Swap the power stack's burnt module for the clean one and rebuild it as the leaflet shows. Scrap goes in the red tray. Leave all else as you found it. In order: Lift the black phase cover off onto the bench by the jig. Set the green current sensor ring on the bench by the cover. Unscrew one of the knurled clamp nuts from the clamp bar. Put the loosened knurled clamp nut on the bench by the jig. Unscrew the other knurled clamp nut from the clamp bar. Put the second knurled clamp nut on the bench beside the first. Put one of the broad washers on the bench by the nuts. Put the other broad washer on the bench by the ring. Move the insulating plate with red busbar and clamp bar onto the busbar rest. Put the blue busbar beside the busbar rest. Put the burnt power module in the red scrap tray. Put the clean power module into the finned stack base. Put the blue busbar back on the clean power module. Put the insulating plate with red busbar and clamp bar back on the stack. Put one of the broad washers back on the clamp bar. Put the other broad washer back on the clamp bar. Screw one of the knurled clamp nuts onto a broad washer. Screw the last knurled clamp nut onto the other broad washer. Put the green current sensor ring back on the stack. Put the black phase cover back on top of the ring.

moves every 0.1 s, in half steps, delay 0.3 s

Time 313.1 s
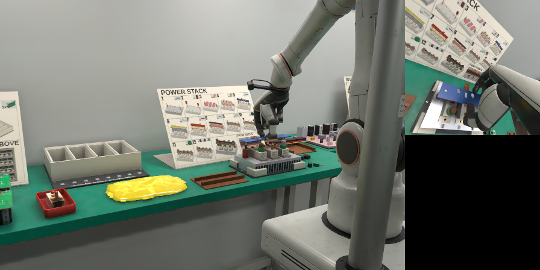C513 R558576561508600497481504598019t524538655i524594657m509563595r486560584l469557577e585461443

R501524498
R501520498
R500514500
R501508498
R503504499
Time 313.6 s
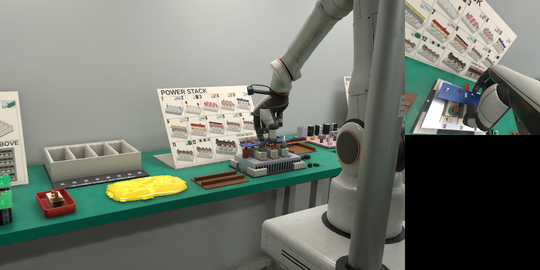C513 R558580561508600497481505598019t524538655i524594657m509563595r486560584l469557577e584461445

hold
hold
hold
hold
Rt500502499i500498499
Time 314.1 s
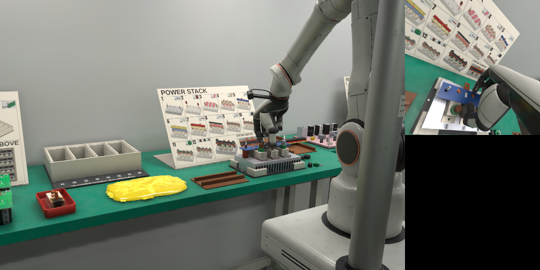C513 R558583561508600497482504598019t524538655i524594656m509563596r486560584l469557577e584461447

Rt499500500i500499500
Rt500499500i500501500
Rt500498500i500502500
Rt500497500i500503500
Rt499496500i499503500
Rt499493501i499505500m500499504r500499503l500500502
Rt499494500m500499507r500497505l501499505
Rt499495500m500500507r500497505l501498506
R501500498t499497499m500500505r500498504
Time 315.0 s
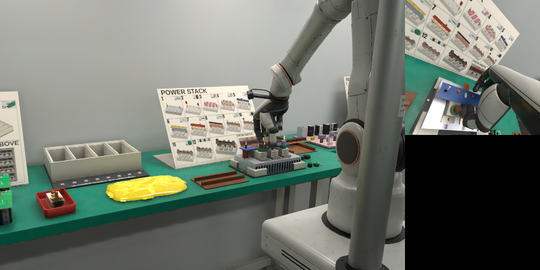C513 R558583561508600497482504598024t524535655i524598657m509563596r486559584l469557577e584461447

Rr500500503l500500502
Rt499500500m500500502r500500502l500500502
Rr500501502
hold
Rt500501500
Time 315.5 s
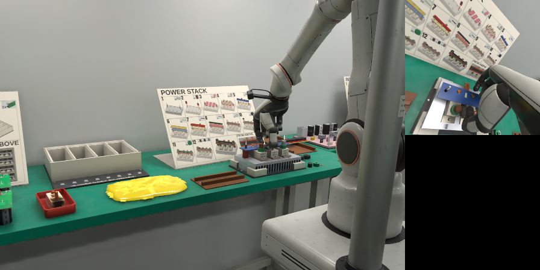C513 R558583561508600497481504598031t523529655i523601657m509562605r486556592l469556584e584461447

hold
Rt500501500
R500490500t499501500
R500474500t499502499
R502460501
R504452500
R516452509t501500500
R535460521499500502500
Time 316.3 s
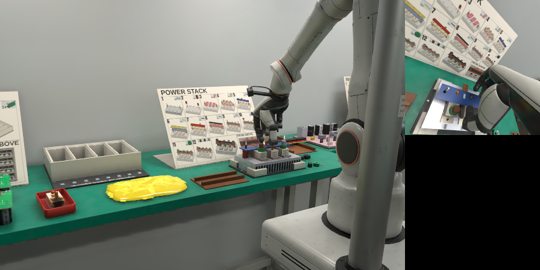C513 R558580561508600497481504598029t523532655i523601657m509562605r486557593l470555585e584461446

R557474536
R576488546499500502500
R586498554499500502500
R588500559
R583500562501500503500
